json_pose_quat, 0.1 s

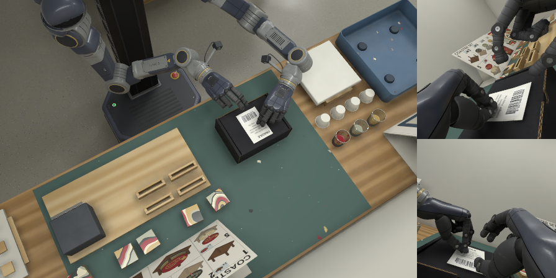R 493 157 129, 74 36 -57, 64 -10 76, 34, tips 15 22 124, 24 72 125, 7 72 125, -10 40 66, -21 39 59. L 573 198 90, 29 -50 -82, -41 71 -58, 0, tips 16 -45 123, 24 -49 125, 7 -49 126, -10 -41 61, -22 -41 55. Base. Camera 888 -237 1211, -29 21 -93, 51 86 3
{"right": {"position": [0.493, 0.157, 0.129], "rotation": [0.169, 0.603, 0.650, 0.430], "gripper": 0.034, "thumb": [0.015, 0.022, 0.124], "index": [0.024, 0.072, 0.125], "middle": [0.007, 0.072, 0.125], "ring": [-0.010, 0.040, 0.066], "little": [-0.021, 0.039, 0.059]}, "left": {"position": [0.573, 0.198, 0.090], "rotation": [0.079, -0.246, 0.921, -0.292], "gripper": 0.000, "thumb": [0.016, -0.045, 0.123], "index": [0.024, -0.049, 0.125], "middle": [0.007, -0.049, 0.126], "ring": [-0.010, -0.041, 0.061], "little": [-0.022, -0.041, 0.055]}, "base": [0.000, 0.000, 0.000]}

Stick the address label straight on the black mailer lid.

{"right": {"position": [0.486, 0.121, 0.142], "rotation": [0.170, 0.603, 0.651, 0.430], "gripper": 0.035}, "left": {"position": [0.593, 0.187, 0.089], "rotation": [0.077, -0.244, 0.922, -0.289], "gripper": 0.001, "thumb": [0.016, -0.049, 0.122], "index": [0.022, -0.047, 0.124], "middle": [0.006, -0.048, 0.124], "little": [-0.021, -0.040, 0.055]}}
